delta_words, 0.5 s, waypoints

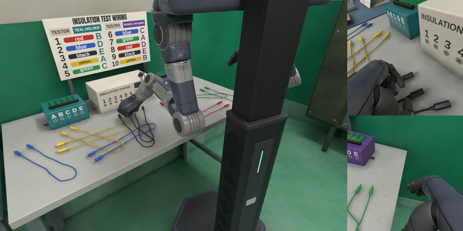R 363 378 1247, -36 91 -18, -46 0 89, 96, tips 15 -12 123, 21 106 124, 4 106 125, -13 107 122, -28 104 102. L -244 513 928, -16 91 37, 92 0 39, 11, tips 18 -29 107, 17 -66 108, 6 -44 74, -10 -40 66, -22 -39 60. Base. Camera 532, -2 50 87, 100 3 0

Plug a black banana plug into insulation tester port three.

R away 1 L left 8 down 24 away 16 close 1t500500500i500500500r500500500l500500500 B500500500
